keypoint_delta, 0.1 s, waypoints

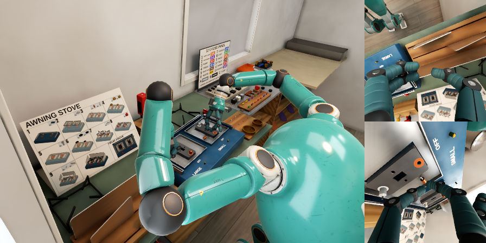R 156 636 917, -31 82 -47, 43 -32 -84, 48, tips 0 -8 143, 12 9 144, -12 104 128. L -47 527 572, 0 100 0, -90 0 -43, 20, tips 0 19 129, 12 -18 131, -12 -18 131. Base. Camera 752, 3 55 83, 100 -5 0

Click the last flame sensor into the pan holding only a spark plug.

R472488462535522562535542546t500500500i500500500m500501499 L500501500497499499505499502t500500500i500500500m500500500 B500499500
